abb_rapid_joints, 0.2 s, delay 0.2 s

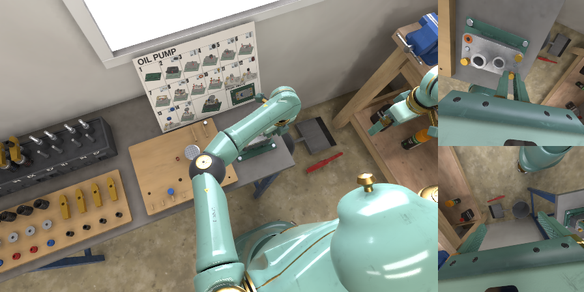R joints 59 93 -39 135 141 -120 84, 310 -381 236, 0 0 -100, 0 100 0, 110. L joints 83 -7 -86 68 110 -109 -64, 464 -96 91, 0 1 -100, 10 -100 -1, 12. Torso joints 326. Base. Camera 189 211 953, 33 -13 -94, -38 -93 0
T_ROB_R: MoveAbsJ [58.8,93.2,-39.1,134.6,141.1,-120.2,84.0], vmax, fine, tool0;
T_ROB_R: g_MoveTo 110.0;
T_ROB_L: MoveAbsJ [82.6,-7.2,-86.4,68.1,109.8,-109.4,-64.3], vmax, fine, tool0;
T_ROB_L: g_MoveTo 12.0;
Set_torso [326.0];
Set_base [0.0,0.0,0.0];

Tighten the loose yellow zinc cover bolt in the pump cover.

T_ROB_R: MoveAbsJ [58.7,93.2,-39.1,134.5,141.1,-120.2,83.9], vmax, fine, tool0;
T_ROB_L: MoveAbsJ [79.9,-7.8,-82.6,67.7,107.7,-113.4,-110.3], vmax, fine, tool0;
T_ROB_L: g_MoveTo 6.9;
Set_base [0.1,0.1,0.0];
